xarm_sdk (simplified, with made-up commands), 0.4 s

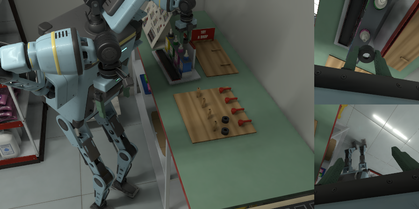R 356 -244 428, 0 0 -100, 0 -100 0, 110. L 163 568 206, -1 0 -100, 44 90 0, 35. Base. Camera 888 -787 1091, -42 62 -67, 83 56 0
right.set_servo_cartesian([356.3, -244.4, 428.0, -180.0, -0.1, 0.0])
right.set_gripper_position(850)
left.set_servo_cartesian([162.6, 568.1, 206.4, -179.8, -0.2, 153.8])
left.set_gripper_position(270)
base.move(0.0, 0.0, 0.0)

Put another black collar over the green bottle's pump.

right.set_servo_cartesian([356.4, -244.2, 428.7, -180.0, -0.2, 0.0])
left.set_servo_cartesian([81.2, 615.0, 206.5, -179.8, -0.4, 183.8])
left.set_gripper_position(3)
